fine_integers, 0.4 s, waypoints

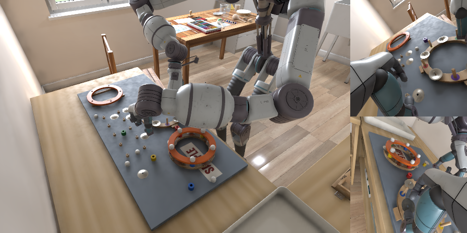R 514 -4 812, 2 1 -100, 71 71 2, 16, tips 24 33 133, 26 83 135, 8 55 84. L 743 72 829, 0 -2 -100, -9 100 -2, 24, tips 24 -27 133, 25 -90 135, 8 -54 93. Base. Camera 989 676 1428, -43 -63 -64, -82 57 -1
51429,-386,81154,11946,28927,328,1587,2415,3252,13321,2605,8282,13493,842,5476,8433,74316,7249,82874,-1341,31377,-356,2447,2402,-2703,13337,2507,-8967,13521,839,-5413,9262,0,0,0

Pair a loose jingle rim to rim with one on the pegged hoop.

51479,-665,80754,11924,28945,271,115,2452,3428,13232,2653,7961,13382,842,5410,8484,74316,7249,80874,-1393,31356,-407,2453,2409,-2696,13337,2510,-8975,13516,840,-5448,9229,-11,53,7
